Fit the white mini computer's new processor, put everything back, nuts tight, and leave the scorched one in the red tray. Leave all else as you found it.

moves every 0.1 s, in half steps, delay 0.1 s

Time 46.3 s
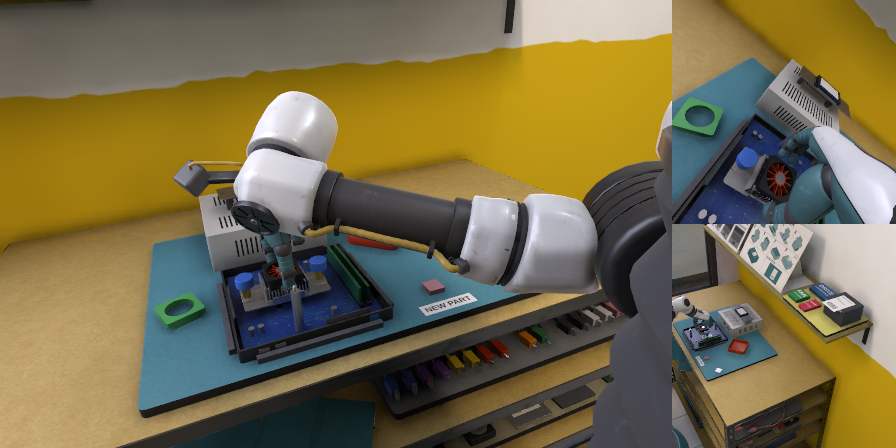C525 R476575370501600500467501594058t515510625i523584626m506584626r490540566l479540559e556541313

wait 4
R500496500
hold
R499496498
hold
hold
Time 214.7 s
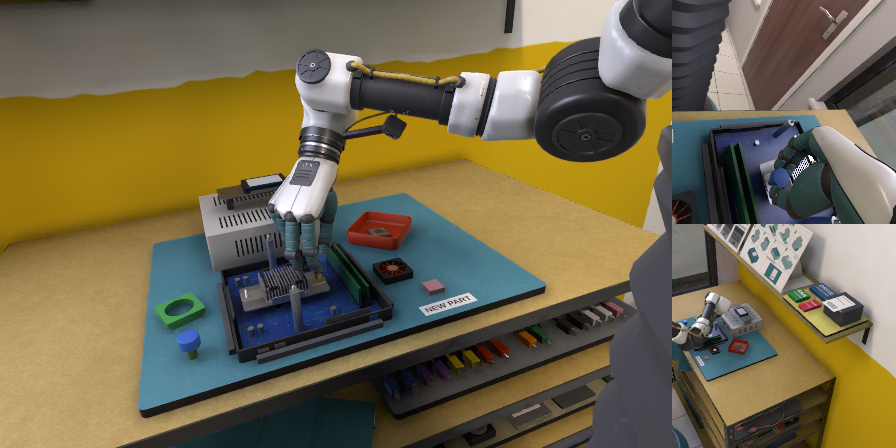C525 R488575374501600500446501416017t515530624i524563625m506562624r490543556l478542551e567523357

R498500497499606503500
R498502497499604503500
R498500497501604502500
R498500497500606500500
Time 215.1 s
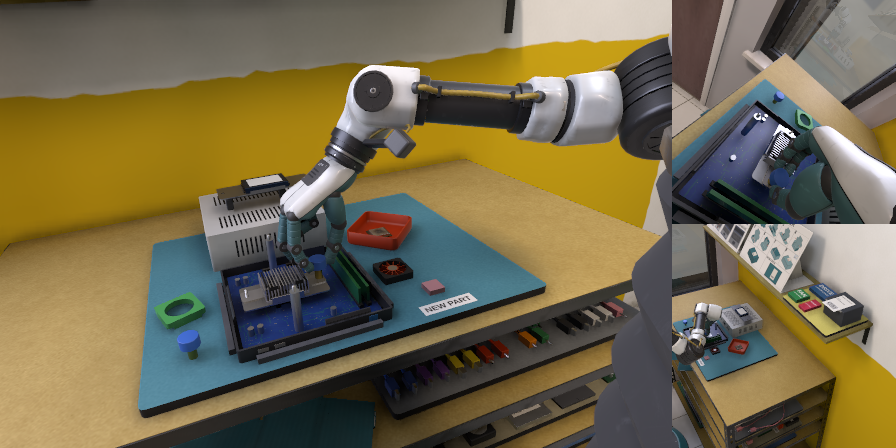C525 R488575374500600500404500472017t515530624i523563625m506562624r490543556l478542551e585525355

R496502497500606500500
R496502497500608500500
R497500499502612499500
R497500499502614499500
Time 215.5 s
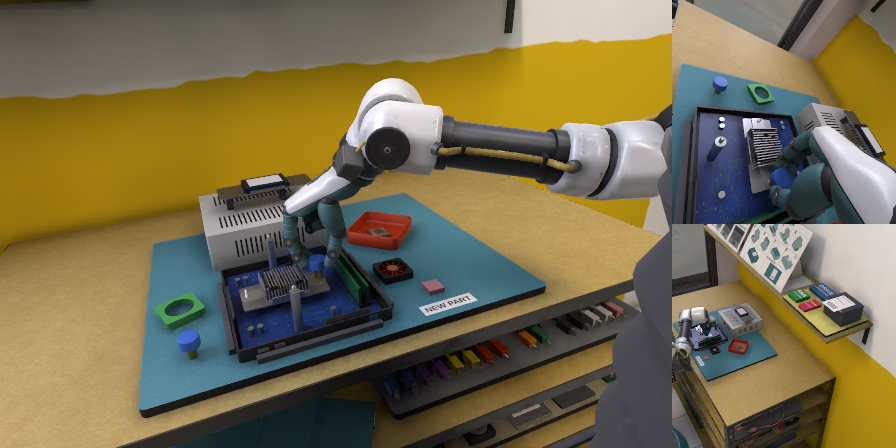C525 R488575374500600499410500543017t515530624i523562625m506562625r490543556l478542551e585535337

R499500498502616499500
R499500498502612499500
R500502500502614499500
R500502500502614499500
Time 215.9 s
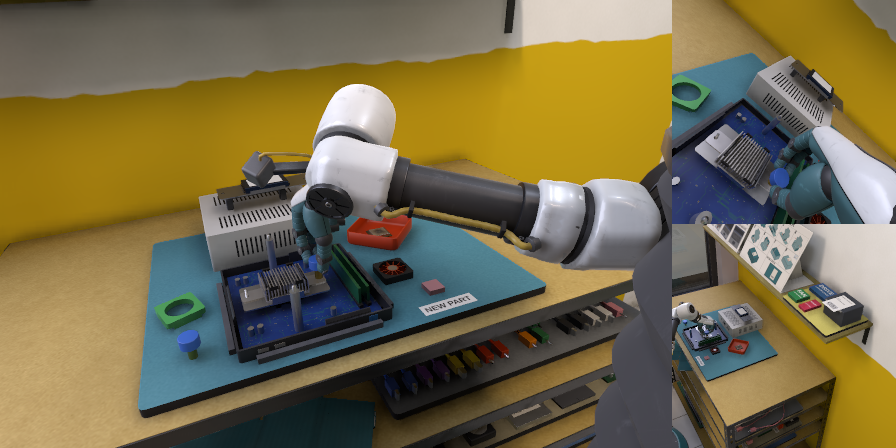C525 R488575374500600499465500594017t515530624i523563625m506562625r490543556l478542551e569542319

R500500500500616500500
R500500500499614498500
R500502500499614498500
R502500499501592497500
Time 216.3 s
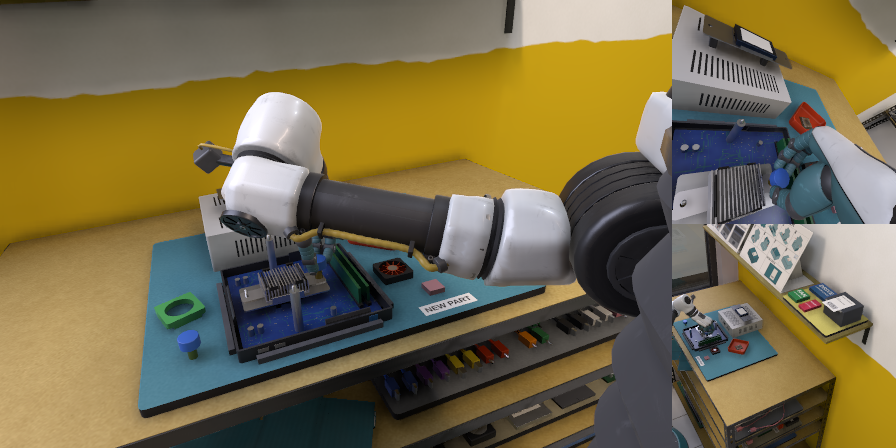C525 R488575374499600500540501592017t515530624i523562625m506562625r490543556l478542551e550539316

R502500499501550497500
hold
hold
hold
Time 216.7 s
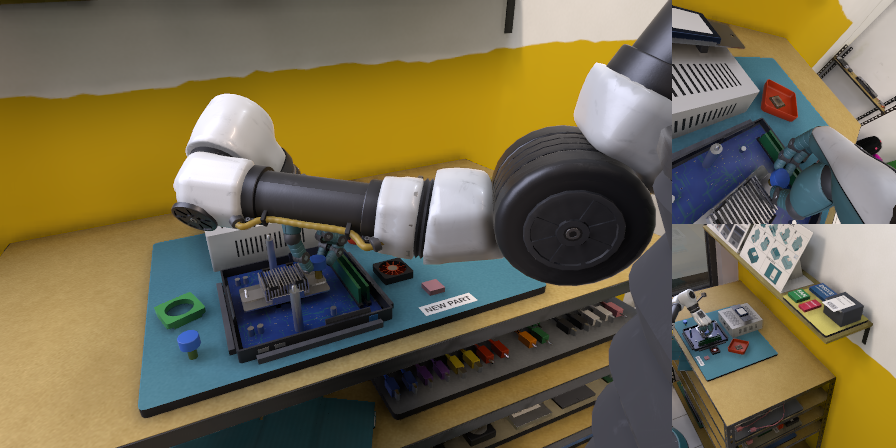C525 R488575374500600500574500568017t514530624i523562625m506563625r490543556l478542551e540534319

R502496499500496500500t501508498i500497499m500498499
R502494499500490500500t499500500i500499500m500500501
R502494499500478500500t500498500i500502500m500502500
R502494499500462500500t500496500i500504500m500504500
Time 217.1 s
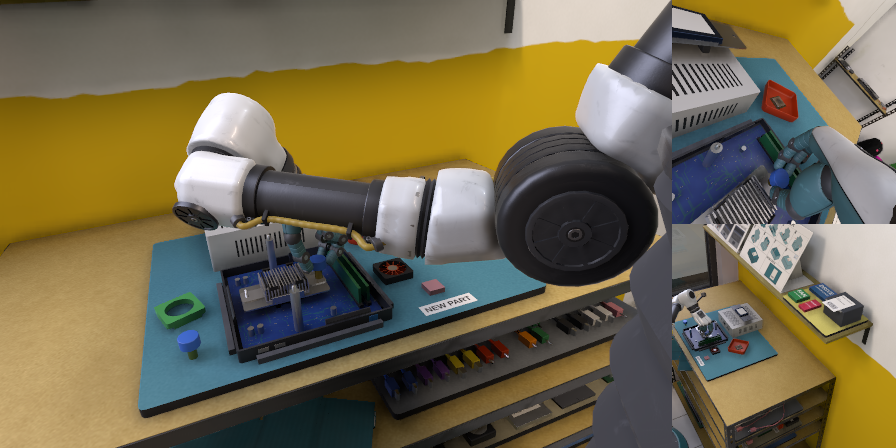C525 R488575374500600500572500570019t514529625i524563625m506563625r490543556l478542551e540535319

R501496497500430500500i500505500
R503496496500402500500i500502500
R503498496500384500500t500499500i500501500m500502500r500499502l500499501
R502496499501380502500i500501500r500500504l501498505
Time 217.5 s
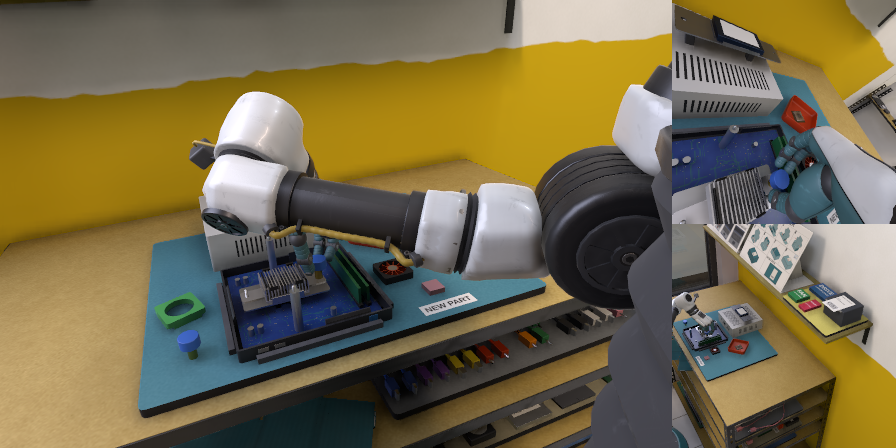C525 R488575374500600499536500593026t514526625i524567625m506567625r490543556l478542551e550539315

R499496498501378502500r500499504l500498504
R499496498501380502500t501499500r500497504l501498504
R499498498500378500500r500498504l500499504
R499498498500380500500r500499505
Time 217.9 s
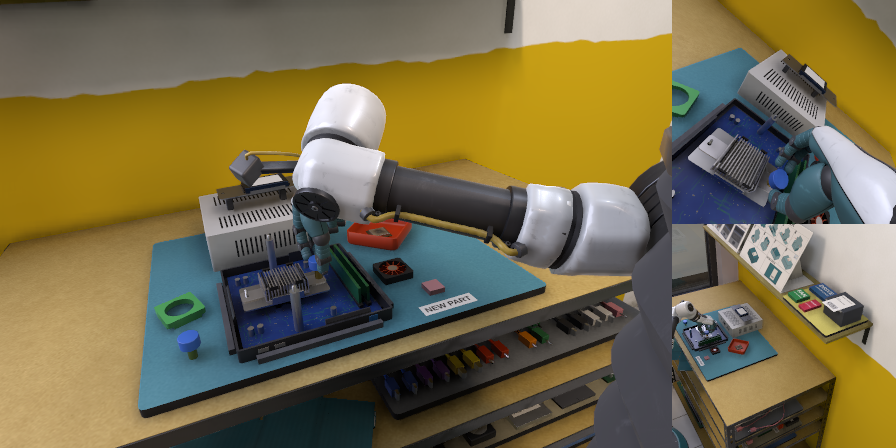C525 R488575374501600500456500590028t514525625i524568625m506568625r490541561l478539555e571541320

R498496497500386500500l500500503
R500496496498390501500
R500496496498394501500
R499498498498398501500i500501501
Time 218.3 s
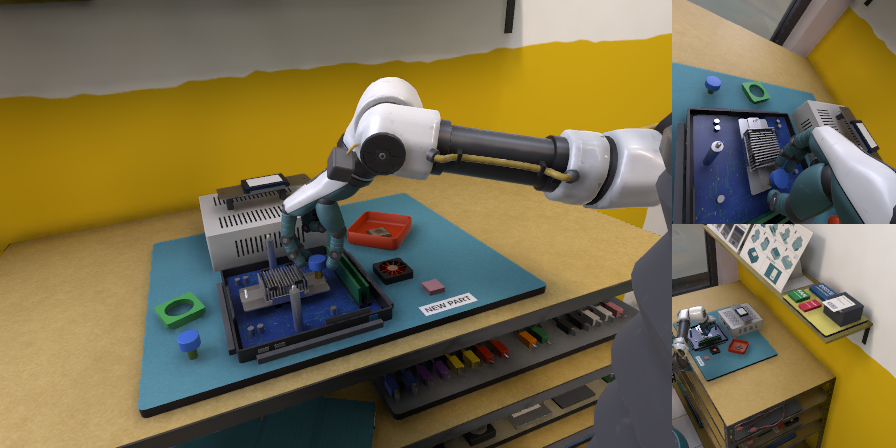C525 R488575374501600501405500531029t515524625i524568625m506568625r490540566l478539559e586534340

R499498498497400499500
R497496499497400499500
R497496499497400499500m501501500
R499496498497394499500
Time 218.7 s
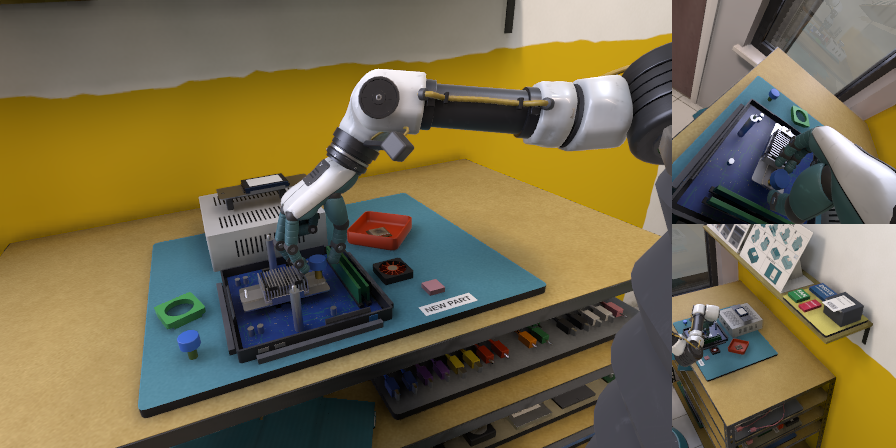C525 R488575374501600501407501464029t515524625i524568626m506568625r490540566l478539559e584524356

R501496497497390499500
R501496497499384498500m500502501
R498496497499384498500
R499494494499416498500
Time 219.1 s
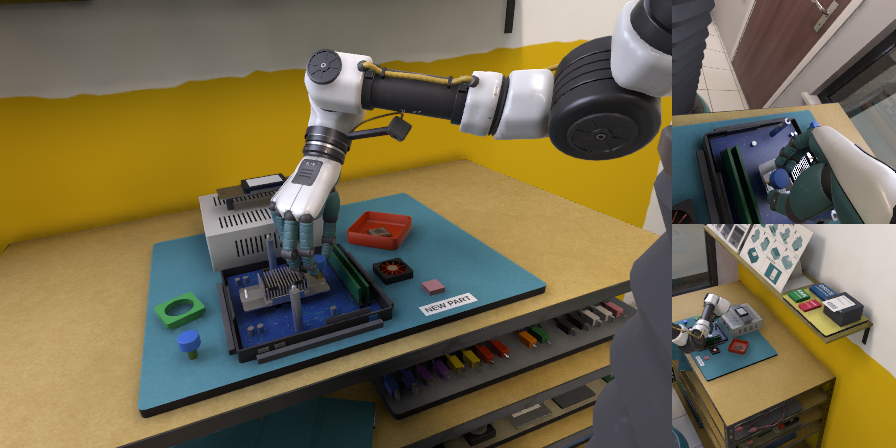C525 R488575374499600501456501410029t515524625i524569626m506568625r490540566l478539559e564523357

R500494496498458497500
hold
hold
R503496498500500500500
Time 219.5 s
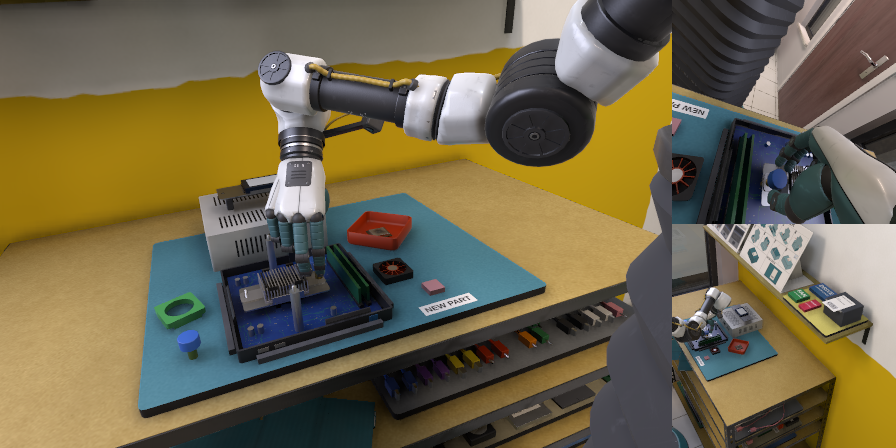C525 R488575374500600500493500400030t515524625i524569626m506569625r490540566l478539559e550522354

hold
hold
Rt500506500i500493500m500495500
hold
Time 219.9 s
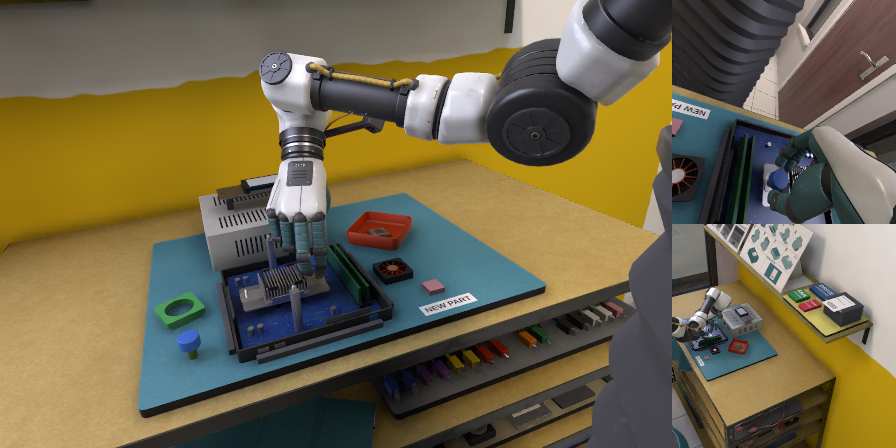C525 R488575374500600500493500400029t515525625i524568626m506569625r490540566l478539559e550522354

Rt500506500i500493500m500495500
Rt500500499i500493500m500495500
Ri500498499m500495500
Rm500495500
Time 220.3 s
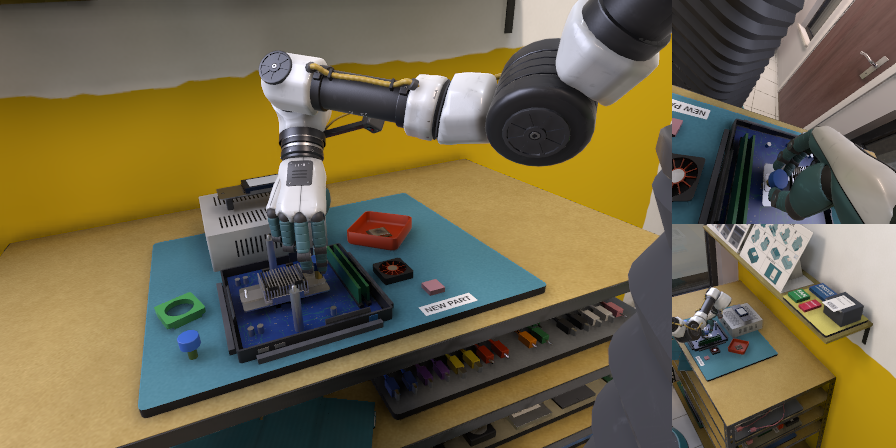C525 R488575374500600500493500400020t515527625i524562627m506562626r490540566l478539559e550522354

Rt500502500i499495499m500499500
Rt501508499i499492499m500498499r500500499l501500499
Rt501512498i499491498m500496498r500500497l501500497
Rt501512497
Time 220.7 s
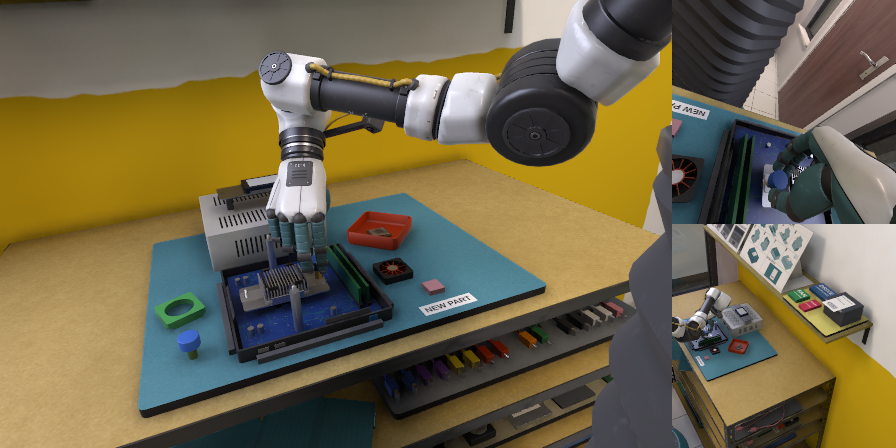C525 R488575374500600500493500400019t515527625i524560626m506561626r490540565l479539559e550522354

R502496499500516500500m500496498r500500497l501500497
R502498499503556501500r500500497l501501497
R502498499503592501500
R502496499501612502500t502512497i498491497m499494497r500500497l500500498
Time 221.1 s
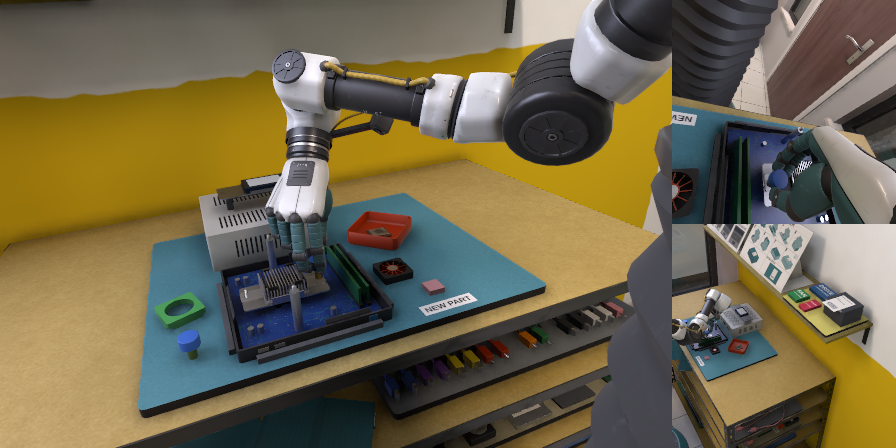C525 R488575374501600501470501405018t514528624i525560626m507561625r490540561l479539555e555523355

R502496499498614501500t502513497i498490497m499493497l500500498
R501496497498610501500t503514497r500501497
R501496497501606502500t503514496l500501498
R501496497501602502500t504514496
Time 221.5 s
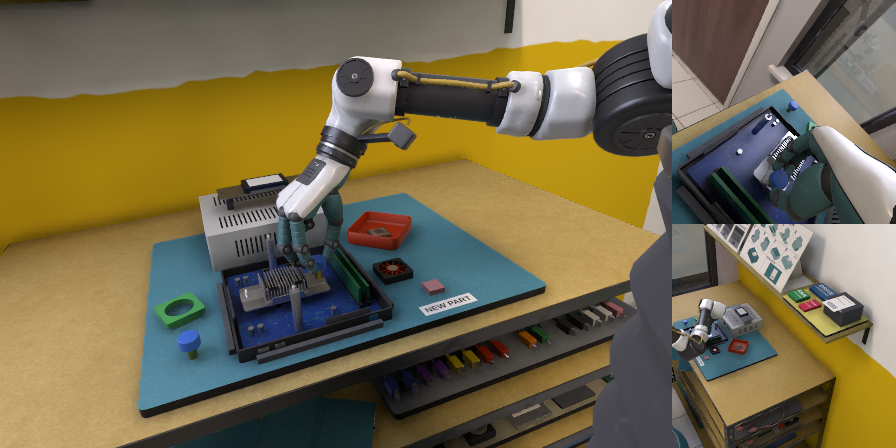C525 R488575374501600500413501451017t513529624i525560626m506561625r490541558l479540552e578523358

R501496497501600502500i497490496r499501499l500501499
R501498497501602502500
R500496496501602502500
R501496497501606502500r500501499l500501500
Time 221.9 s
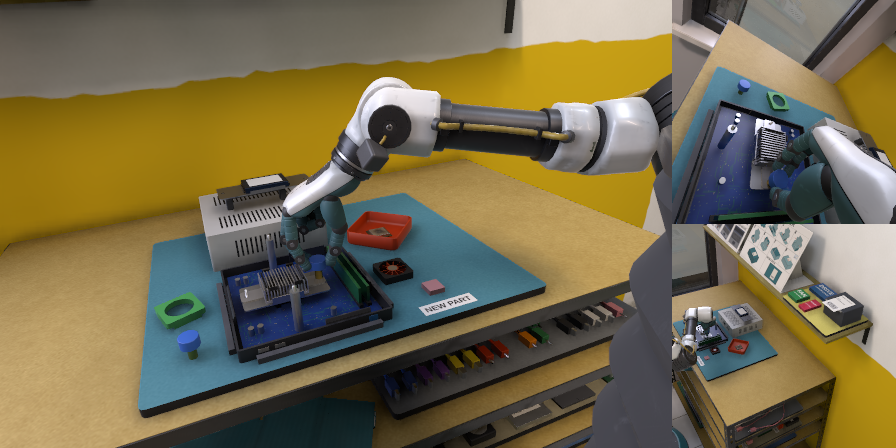C525 R488575374500600500402500518017t514529624i524560626m506561625r490541557l478541551e587530348

R501496497502612499500
R501496497502616499500
R501496497502616499500
R501496497502614499500
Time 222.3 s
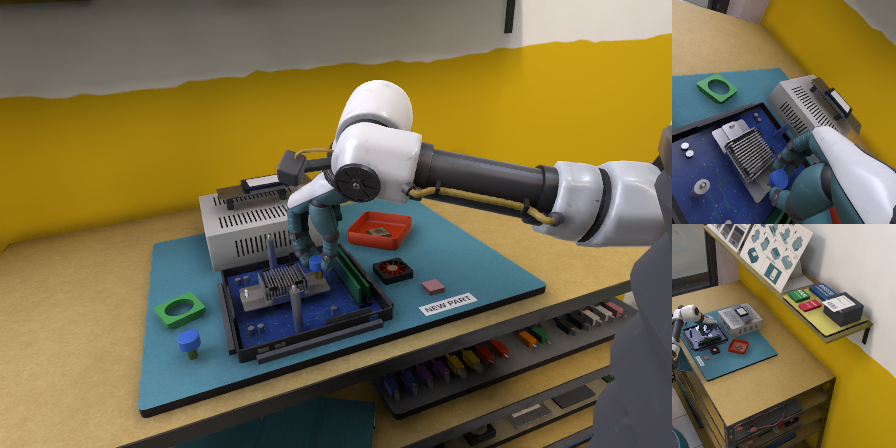C525 R488575375500600500440500580017t514529624i524560626m506561625r490542556l478542551e578540326

R501496497500616500500
R500496496500616500500
R500496496502614499500
R498496497501614497500
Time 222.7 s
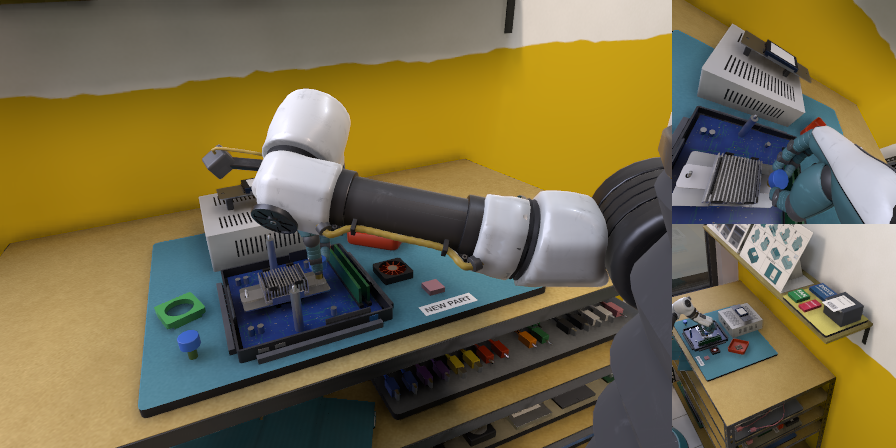C525 R488575375499600500514500599017t514529624i524560626m506561625r490542556l478542551e559541315

R500496496499614498500
R500496496500588500500
R500496496500546500500
Rt505514496r500501499
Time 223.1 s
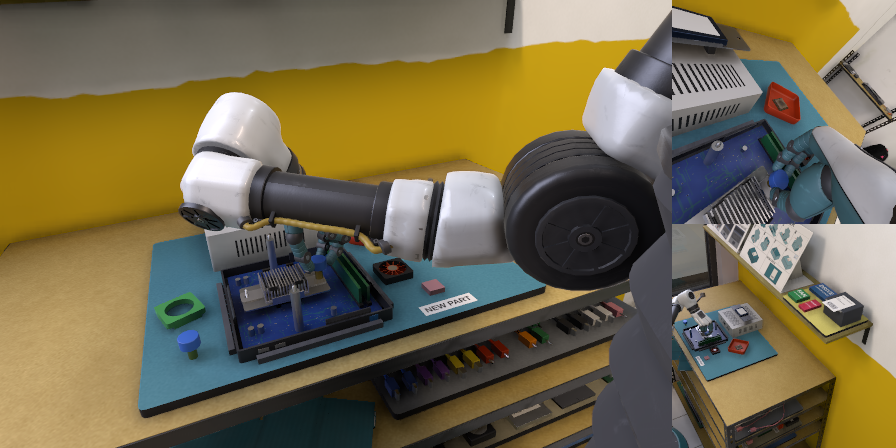C525 R488575375500600500572500569017t514529624i524560626m506561625r490542556l478542551e542535318

hold
hold
R498496497500496500500t503510498i498492498m500495498
R498496497500492500500t500503499i499498499m500499499
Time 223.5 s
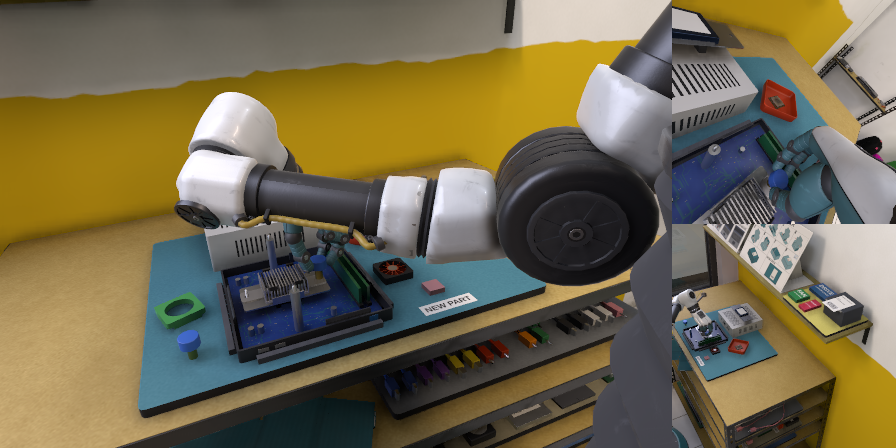C525 R489575374500600500573500568017t515529624i524560626m506561625r490543556l478542551e540535319

R498496497500480500500t500499500i500501500m500501500
R498496497500462500500t500496500i500503500m500503500
R499496498500430500500t500494500i500505500m500506500r500499501
R499498498500400500500t500496500i500508499m500507500r500497503l500500503
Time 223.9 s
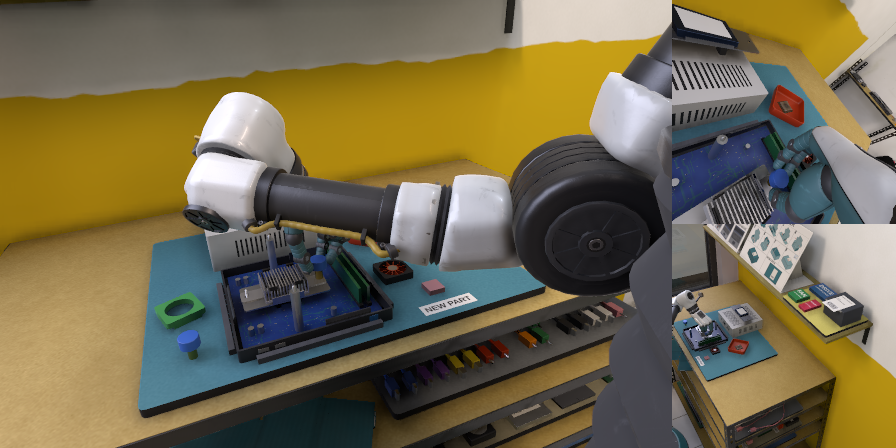C525 R488575374500600500559500581023t515526624i524564626m506564625r490543556l478542551e543536317

R502498499500384500500t500499500i500506499r500498506l501498505
R503496498500380500500t500502500i500502499m500502500l500499503
R503496498501378502500r500500503l501498504
R501496497501378502500m500499500r500500502l501499504
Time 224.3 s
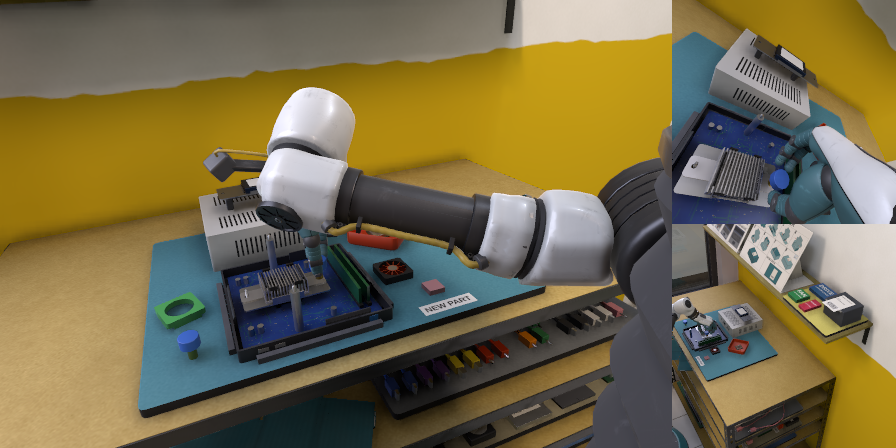C525 R488575374501600499485501599030t515524624i524570625m506570625r490541561l478540555e560541316

R499498498501380502500r500500502l501499503
R499498498500382500500r500500502l500500502
R501498497500384500500r500500502
R500496496498390501500r500500502
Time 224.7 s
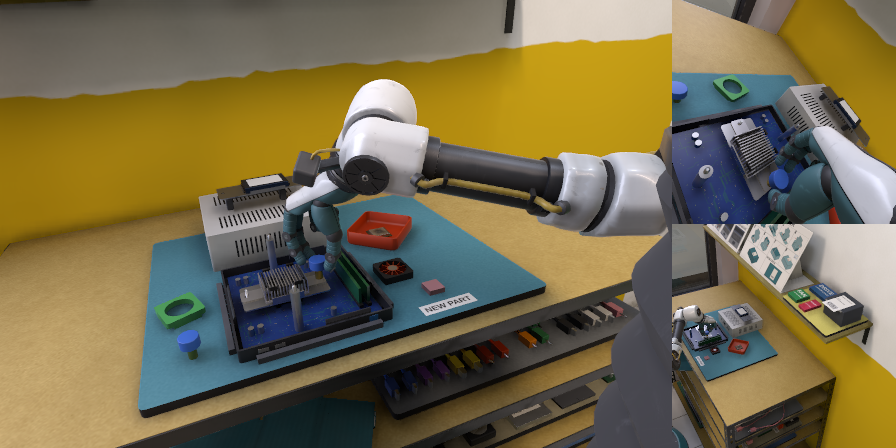C525 R488575374501600501418500557029t515525624i524569625m506569625r490540564l479539559e580539329

R498496497498394501500
R498498497498400501500i500501501r500500501
R499498498497400499500
R499498498497400499500
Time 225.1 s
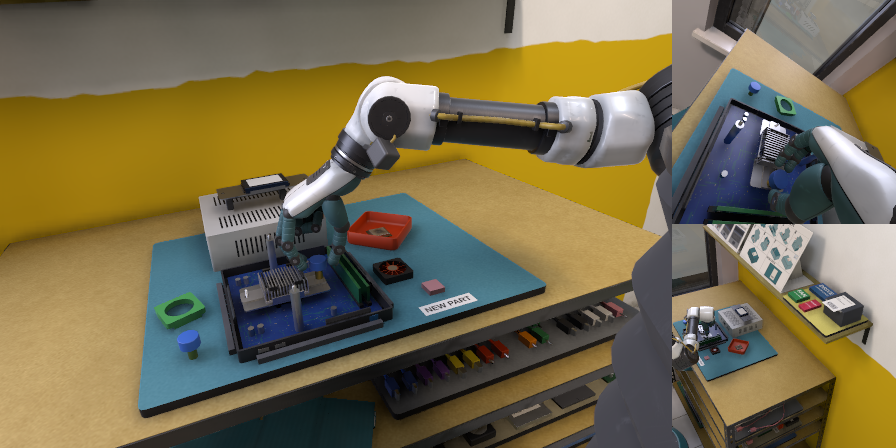C525 R488575374500600501401500489028t515525624i524567625m506569625r490540566l479539559e587528350

R499496498497398499500
R499498498499394498500
R499498498499388498500m501502500
R500498496499384498500m501502501
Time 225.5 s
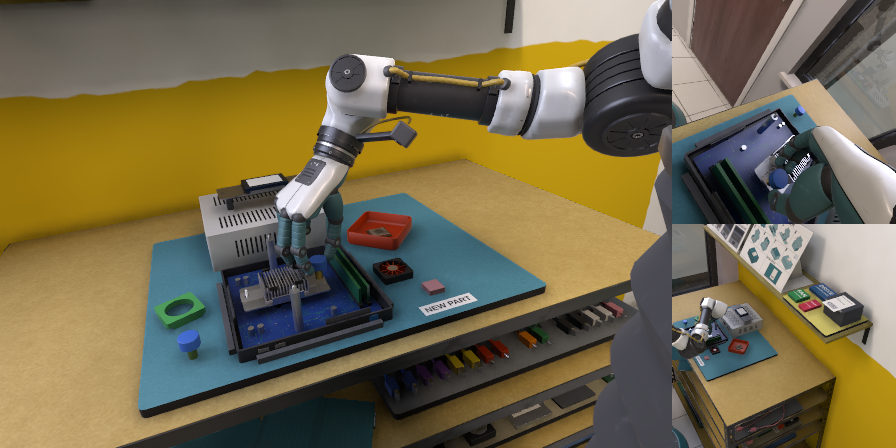C525 R488575374500600501432501427028t515525624i524569626m506567625r490540566l479539559e576523358

R500496496499384498500m501503501
R502496495499416498500
R502494495498458497500m500502501
Rm499500500
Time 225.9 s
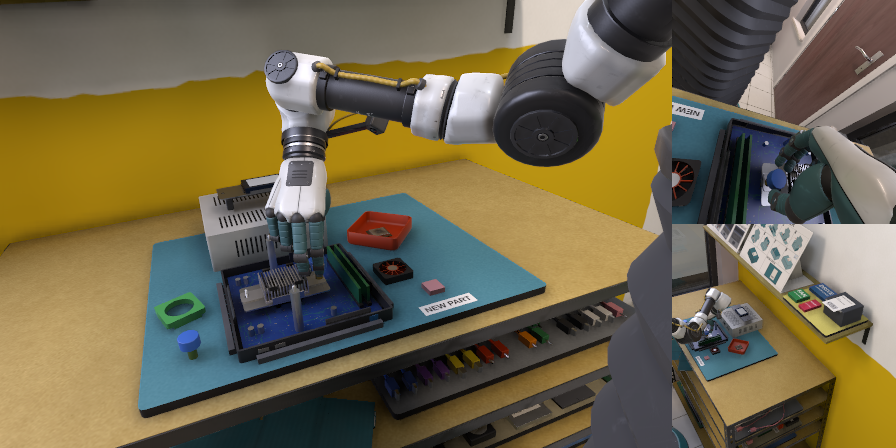C525 R488575374499600500490500400029t515525624i524569626m507569625r490540566l479539559e552523354

hold
R503498498500500500500
Rm500499500
R499496498
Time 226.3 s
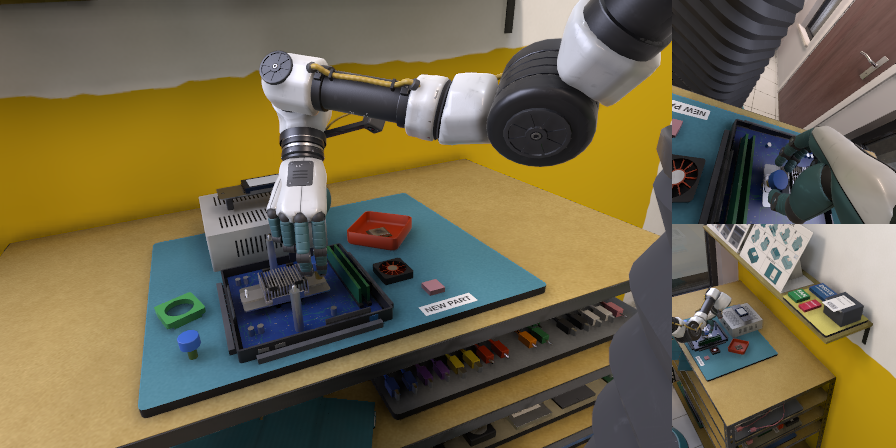C525 R488575374500600500493500400029t515525624i524569626m506569625r490540566l479539559e550523354

Rt500505500i500494500m500495500
R502496499m500495500
Ri500493500m500495500
Rt500499500i500493500m500495500
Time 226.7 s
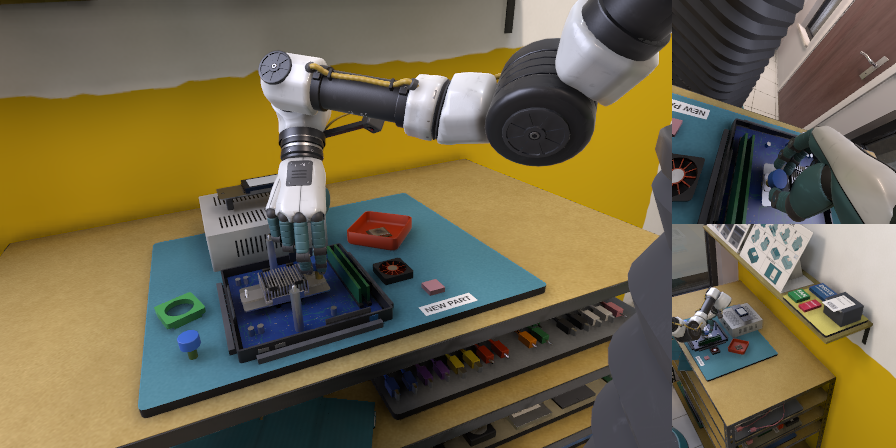C525 R488575374500600500493500400021t514528625i524564626m506565625r490540566l479539559e550522354

Ri500498500m500495500
Rm500495500
Rt501504499i499495498m500499499
R502498499t501510498i499492498m500498498r500500499l500500499
Rt502513497i499492498m500496498r500500497l501500497
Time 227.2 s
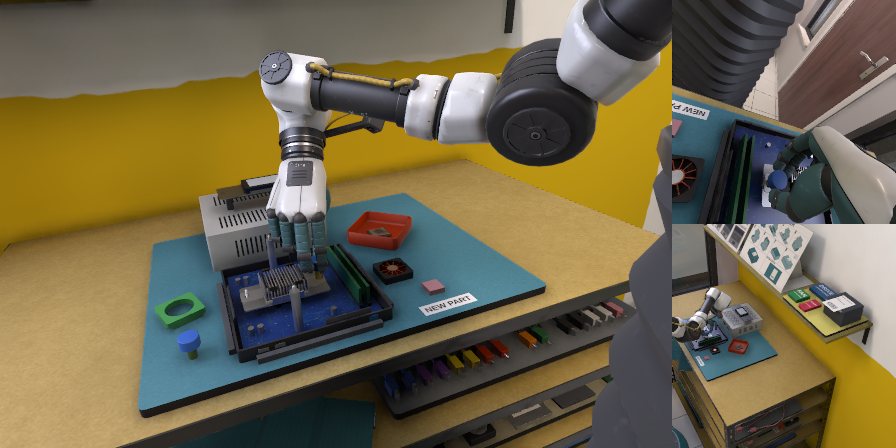C525 R488575374500600500493500400019t514527624i524561626m506561626r490540566l479539559e550522354

Rt501511497
R502496499502516499500i498492498r500500497l501501497
R502498499503556501500t501510498r500500497
R502498499501594502500t502511498m500495498l500500498
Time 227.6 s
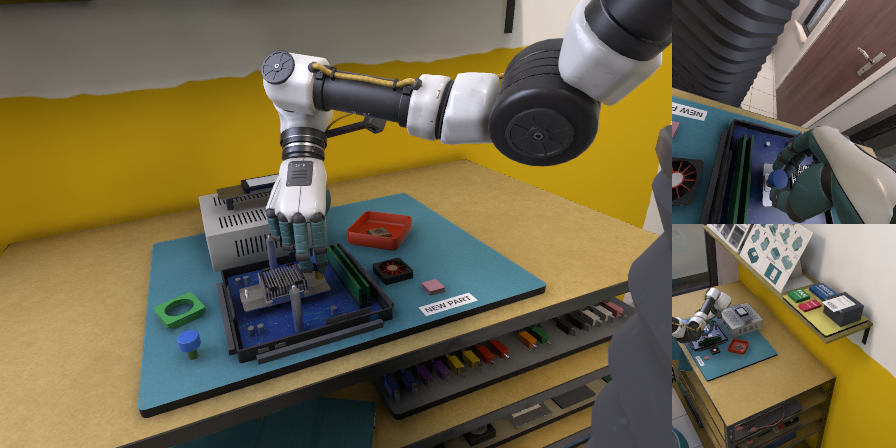C525 R488575374501600500485500401017t514528624i524561626m506561625r490540562l479540556e551523354

R502498499501612502500t502512497i498491497m500494497r500500497l500500498
R502498499498612501500t503514497i498490497l500500498
R501498497498610501500t503514496m500493497r500501497l500501498
R501498497501606502500l500501498
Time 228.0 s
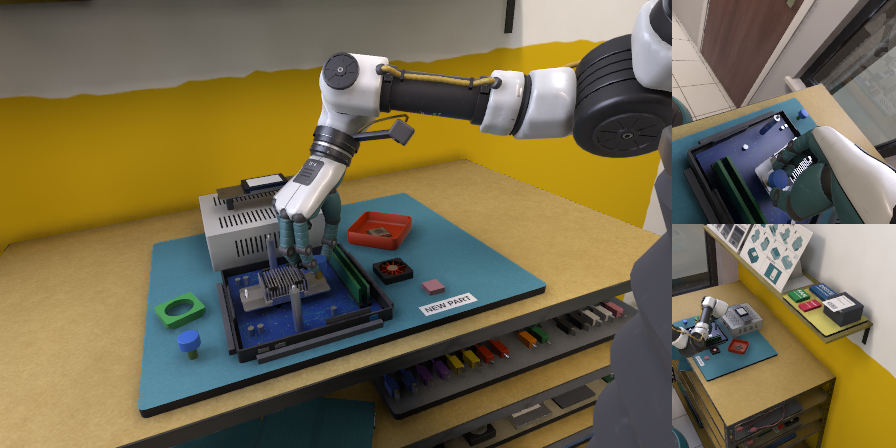C525 R488575374501600500423501436017t513529624i524561626m506561625r490540559l479540553e573523358

R501498497501602502500
R500498496501600502500r499501499l500501499
R500498496501602502500
R500498496501604502500
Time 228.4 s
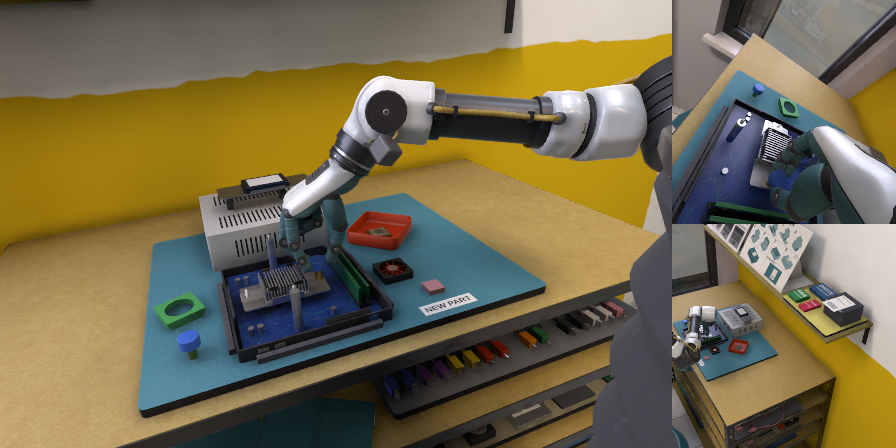C525 R488575374500600500400500500017t513529624i524560626m506561625r490542557l478541552e587527352

R501498497500608500500t504514496r500501499l500500499
R501498497500610500500
R501498497502612499500
R500498496502616499500
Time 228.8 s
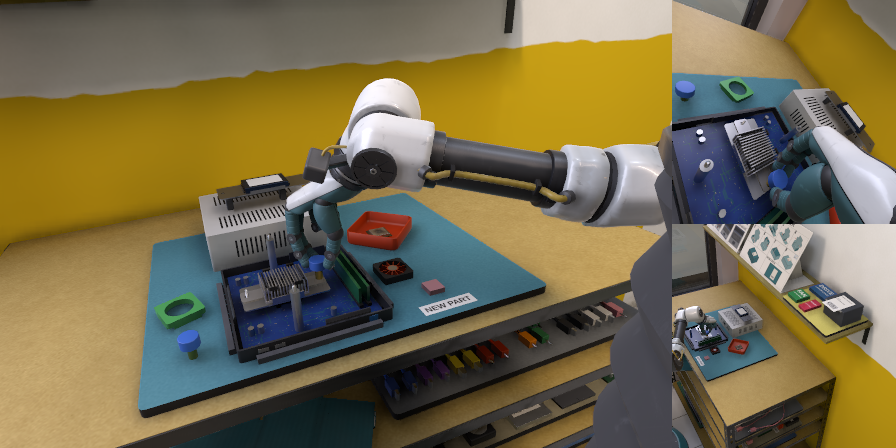C525 R488575375500600499426500567017t514529624i524560626m506561625r490542556l478542551e582538332

R500498496502616499500
R500498496500614500500
R500498496499616498500
R500498496499616498500
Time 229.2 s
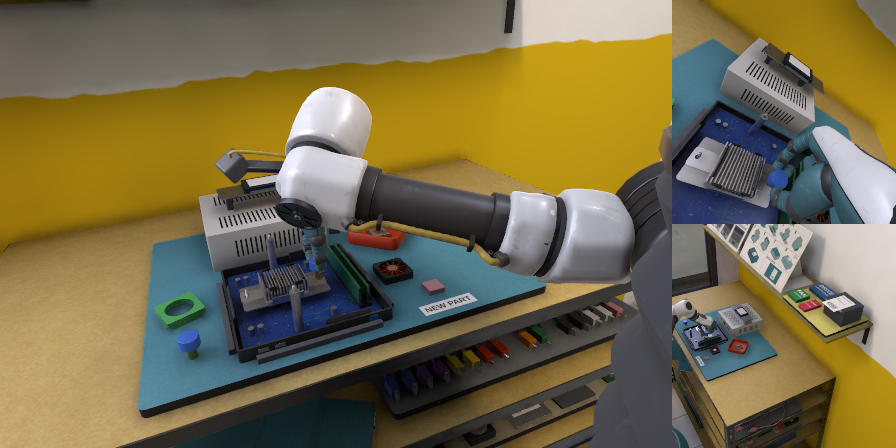C525 R489575375499600500494500600017t514529624i524560626m506561625r490542556l478542551e564542316

R500498496501616497500
R498498497502614499500
R498496497500590500500
R498496497499546498500
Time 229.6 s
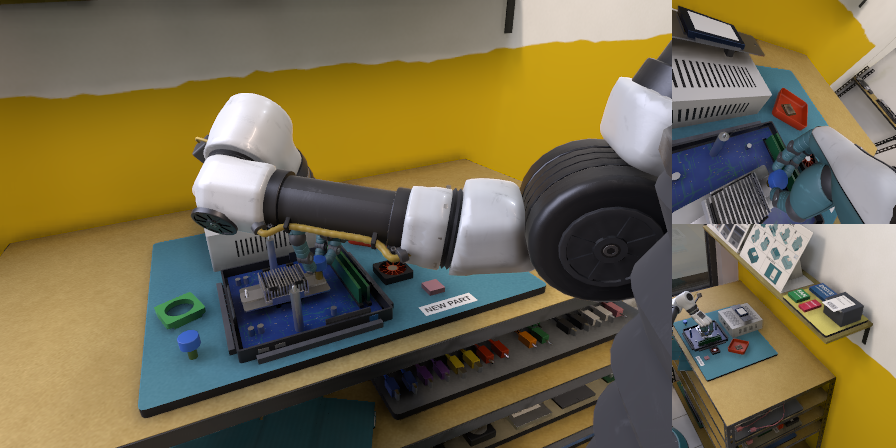C525 R489575374500600501565500576017t513528624i524560626m506561625r490542556l478542551e545537317

R498496497499514498500t505514496r500501500
R498496497500502500500
hold
Rt503510498i499493498m499495498
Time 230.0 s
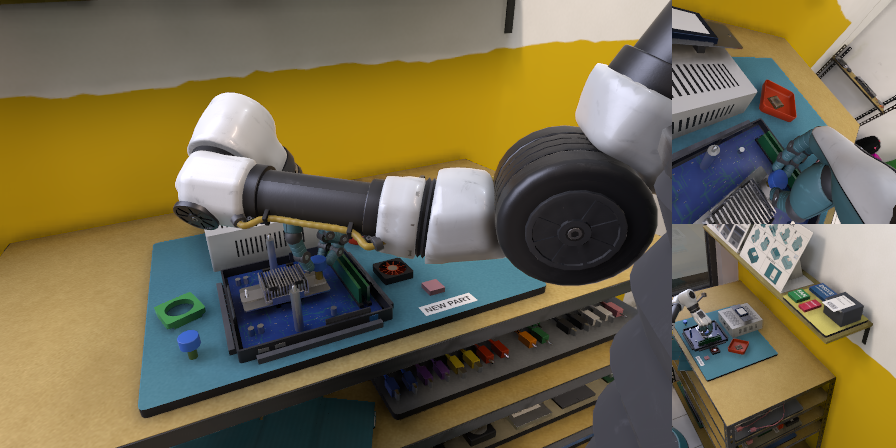C525 R489575374500600501574499568017t514528624i524560626m506560625r490543556l478542551e540534319

R498496497500496500500t501503499i500498499m500499499
R498498497500488500500t500499500i500501500m500501500
R498498497500476500500t500497500i499503500m501503500
R499496498498460501500t500495500i500506500m500506500r500499500
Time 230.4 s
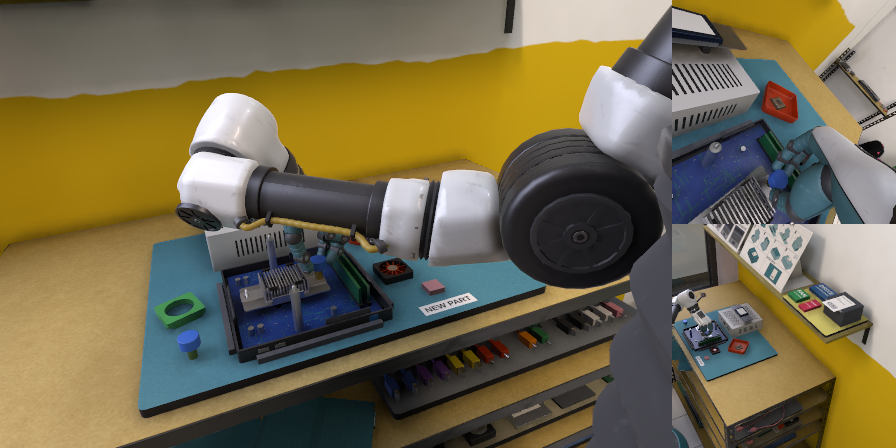C525 R489575374500600501570499571020t514527624i525562626m506562625r490543556l478542551e541535318

R499498498498428501500t500494500i500509499m500508500r500499502l500499501
R499498498500400500500t501499500i499507499r500497504l501498505
R503498496502382499500i499502499m500502500r500498506l501499504
R503496498503380501500t501502500r500499503l501499506
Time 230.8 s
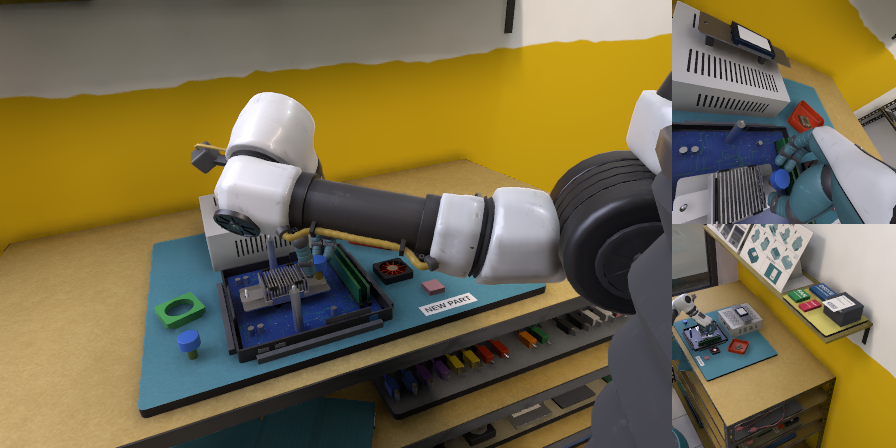C525 R488575374500600499524500597032t514523624i524571626m506570625r490541559l478540554e551539315

R502496499501378502500r500500502
R499496498500380500500i500499500r500500502l500499504
R499496498500380500500l500500502
R500498496500380500500r500500502
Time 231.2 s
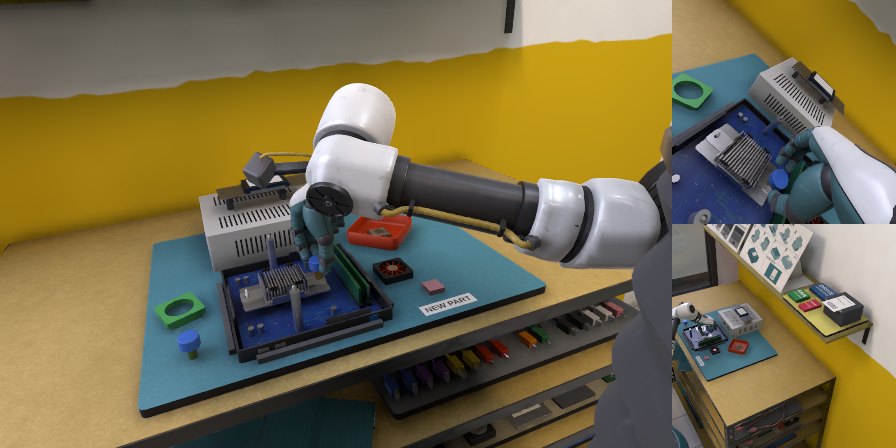C525 R488575374501600500445500584030t515524624i524569625m506569625r490540563l478539559e571541320

R500496496498384501500r500500502
R500496496498392501500r500500502
R499496498498396501500
R499500498498398501500
